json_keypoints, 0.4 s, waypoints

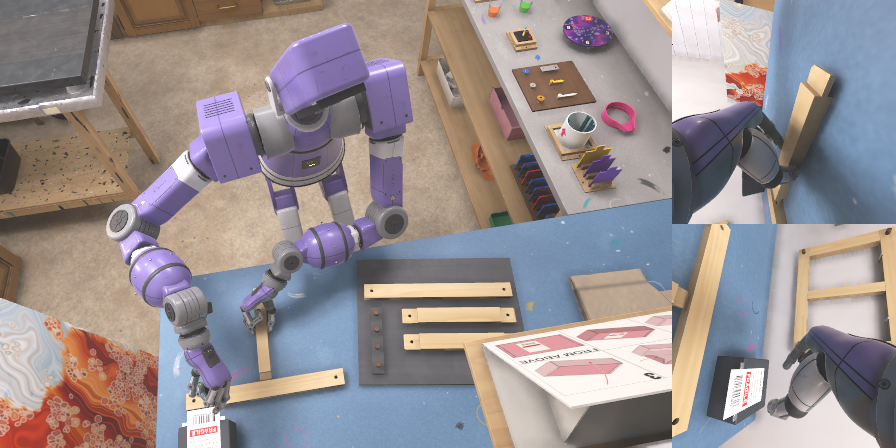R 557 -401 169, 45 -54 -70, 77 64 0, 32, tips 15 14 124, 15 79 125, 6 43 74, -10 40 66. L 390 -261 19, 71 -11 -70, 16 99 0, 13, tips 16 -27 124, 16 -66 125, 6 -45 62, -10 -43 55. Base. Camera 823 -140 1230, -48 12 -87, 31 95 -4
{"right": {"points": [502.7, -336.0, 253.1, 537.5, -418.1, 168.6, 577.2, -384.8, 168.5], "thumb": [14.8, 14.4, 124.2], "index": [14.8, 79.2, 125.4], "middle": [6.2, 43.3, 74.3], "ring": [-9.8, 40.2, 65.8]}, "left": {"points": [304.5, -247.7, 103.0, 392.2, -244.7, 19.4, 386.8, -277.7, 19.3], "thumb": [15.8, -27.0, 124.0], "index": [15.7, -66.3, 124.9], "middle": [6.3, -44.5, 62.4], "ring": [-10.1, -43.4, 55.3]}, "base": [0.0, 0.0, 0.000]}

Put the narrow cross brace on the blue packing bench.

{"right": {"points": [503.2, -336.1, 252.8, 537.9, -418.1, 168.3, 577.5, -384.8, 168.2], "thumb": [14.7, 14.5, 124.2], "index": [14.9, 78.5, 125.4], "middle": [6.2, 43.0, 74.2], "ring": [-9.8, 40.7, 65.0]}, "left": {"points": [321.7, -250.3, 101.9, 408.3, -253.8, 18.3, 405.1, -273.5, 18.2], "thumb": [16.6, -42.9, 119.9], "index": [17.8, -50.8, 120.2], "middle": [6.3, -44.6, 62.4], "ring": [-10.0, -43.4, 55.2]}}
